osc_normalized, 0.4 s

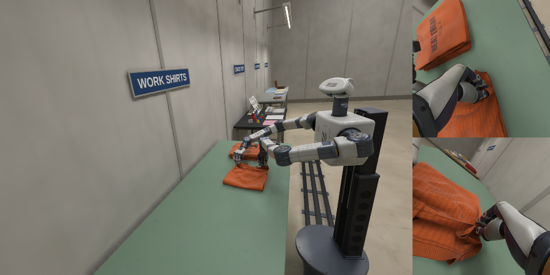R 616 -292 50, 24 36 -90, 51 74 44, 0, tips 18 39 125, 23 53 126, 7 49 126, -13 47 122, -28 49 109. L 414 -224 51, 0 34 -94, 1 94 34, 0, tips 15 -37 125, 23 -52 126, 3 -51 127, -13 -47 122, -28 -49 109. Base. Camera 673 1113 795, 13 -94 -33, -99 -9 -11

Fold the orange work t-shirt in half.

[-0.006, -0.012, -0.012, 0.000, 0.000, 0.000, 1.00, 0.000, 0.000, 0.000, 0.000, 0.000, 0.000, 0.000, 0.000, 0.000, 0.000, 0.000, 0.000, 0.000, 0.000, 0.000, -0.005, -0.013, -0.014, 0.000, 0.000, 0.000, 1.00, 0.000, 0.000, 0.000, 0.000, 0.000, 0.000, 0.000, 0.000, 0.000, 0.000, 0.000, 0.000, 0.000, 0.000, 0.000, 0.000, 0.000, 0.000]
